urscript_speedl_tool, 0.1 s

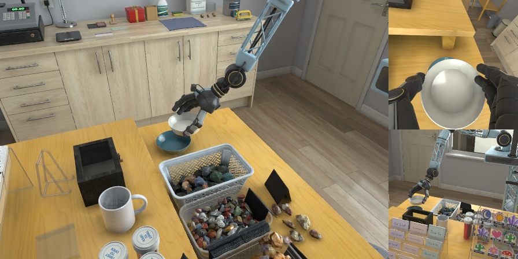R -43 640 981, -72 69 -6, -20 -13 97, 114, tips 0 -76 175, 30 61 179, 0 61 179, -30 85 176. Camera 767, 0 57 82, 100 0 0

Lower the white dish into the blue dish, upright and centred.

speedl(in_tool([0.098, -0.063, 0.128, 0.00, 0.00, 0.00]), a=5)
rq_move(93)
set_thumb([0.000, 0.029, 0.000])
set_index([0.000, -0.017, 0.002])
set_middle([0.000, -0.017, 0.002])
set_ring([0.000, -0.011, 0.000])
